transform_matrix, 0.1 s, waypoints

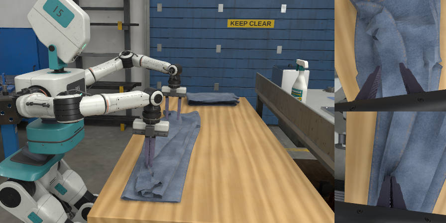R 507 -232 24, -5 0 -100, 100 2 -5, 3. L 549 319 52, -3 0 -100, 100 -3 -3, 50. Base. Camera 680 -1308 517, -10 96 -26, 99 10 1
right matrix: -0.021 0.999 -0.050 0.507 1.000 0.021 0.001 -0.232 0.002 -0.050 -0.999 0.024; gripper: 0.003
left matrix: 0.030 0.999 -0.033 0.549 1.000 -0.030 -0.004 0.319 -0.005 -0.033 -0.999 0.052; gripper: 0.050
base: 0.000 0.000 0.000

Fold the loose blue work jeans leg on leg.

right matrix: -0.022 0.999 -0.047 0.494 1.000 0.022 -0.001 -0.233 0.000 -0.047 -0.999 0.024; gripper: 0.005
left matrix: 0.030 0.999 -0.019 0.549 1.000 -0.031 -0.003 0.319 -0.004 -0.019 -1.000 0.051
base: 0.014 0.000 0.000
